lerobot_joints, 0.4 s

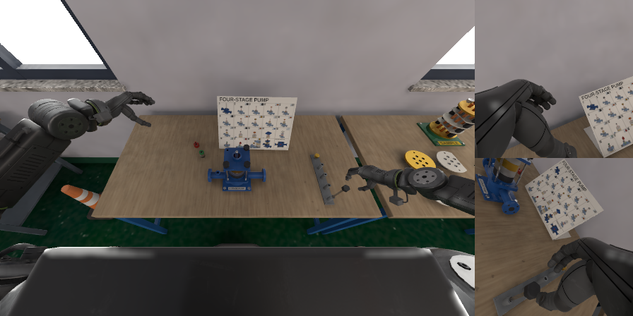R joints 51 96 -92 103 126 -19 -58, 370 -453 1024, 0 0 -100, 87 50 0, 38, tips 13 14 104, 20 65 105, 6 65 106, -8 34 56, -18 33 50. L joints 7 69 -2 120 69 -41 37, 515 280 1244, 30 -50 -82, -94 0 -34, 65, tips 12 0 104, 18 -78 105, 3 -78 105, -11 -79 102, -23 -80 90. Torso joints 932. Base. Head 0 57. Camera 122 0 1588, 54 0 -84, 0 -100 0
{"right_j1.pos": 50.9, "right_j2.pos": 95.7, "right_j3.pos": -91.8, "right_j4.pos": 102.6, "right_j5.pos": 126.2, "right_j6.pos": -18.6, "right_j7.pos": -57.8, "right_grip.pos": 47, "right_thumb_x.pos": 12.7, "right_thumb_y.pos": 14.1, "right_thumb_z.pos": 104.5, "right_index_x.pos": 20.2, "right_index_y.pos": 64.6, "right_index_z.pos": 105.3, "right_middle_x.pos": 5.6, "right_middle_y.pos": 65.0, "right_middle_z.pos": 105.7, "right_ring_x.pos": -8.0, "right_ring_y.pos": 33.9, "right_ring_z.pos": 55.6, "right_little_x.pos": -17.6, "right_little_y.pos": 32.6, "right_little_z.pos": 50.2, "left_j1.pos": 6.6, "left_j2.pos": 68.9, "left_j3.pos": -2.1, "left_j4.pos": 120.4, "left_j5.pos": 68.9, "left_j6.pos": -41.1, "left_j7.pos": 36.8, "left_grip.pos": 81, "left_thumb_x.pos": 12.2, "left_thumb_y.pos": -0.1, "left_thumb_z.pos": 104.3, "left_index_x.pos": 17.5, "left_index_y.pos": -77.7, "left_index_z.pos": 105.3, "left_middle_x.pos": 3.2, "left_middle_y.pos": -78.1, "left_middle_z.pos": 105.4, "left_ring_x.pos": -10.6, "left_ring_y.pos": -78.6, "left_ring_z.pos": 102.0, "left_little_x.pos": -23.2, "left_little_y.pos": -79.8, "left_little_z.pos": 89.9, "t1.pos": 931.7, "forward.pos": 0.0, "left.pos": 0.0, "turn_left.pos": 0.0, "pan.pos": 0.0, "tilt.pos": 57.2}

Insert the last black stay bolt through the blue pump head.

{"right_j1.pos": 50.0, "right_j2.pos": 90.4, "right_j3.pos": -95.5, "right_j4.pos": 96.7, "right_j5.pos": 135.9, "right_j6.pos": -15.4, "right_j7.pos": -68.7, "right_grip.pos": 47, "right_thumb_x.pos": 12.9, "right_thumb_y.pos": 13.9, "right_thumb_z.pos": 104.5, "right_index_x.pos": 20.2, "right_index_y.pos": 64.7, "right_index_z.pos": 105.3, "right_middle_x.pos": 5.6, "right_middle_y.pos": 65.0, "right_middle_z.pos": 105.7, "right_ring_x.pos": -8.0, "right_ring_y.pos": 34.0, "right_ring_z.pos": 55.6, "right_little_x.pos": -17.9, "right_little_y.pos": 33.1, "right_little_z.pos": 49.6, "left_j1.pos": 6.6, "left_j2.pos": 68.8, "left_j3.pos": -2.2, "left_j4.pos": 120.4, "left_j5.pos": 69.0, "left_j6.pos": -41.1, "left_j7.pos": 36.8, "left_grip.pos": 81, "left_thumb_x.pos": 12.1, "left_thumb_y.pos": 0.0, "left_thumb_z.pos": 104.4, "left_index_x.pos": 17.6, "left_index_y.pos": -77.8, "left_index_z.pos": 105.3, "left_middle_x.pos": 3.2, "left_middle_y.pos": -78.3, "left_middle_z.pos": 105.3, "left_ring_x.pos": -10.6, "left_ring_y.pos": -78.4, "left_ring_z.pos": 102.0, "left_little_x.pos": -23.2, "left_little_y.pos": -79.6, "left_little_z.pos": 89.6, "t1.pos": 931.7, "forward.pos": 0.1, "left.pos": -0.1, "turn_left.pos": 0.0, "pan.pos": -0.1, "tilt.pos": 57.2}
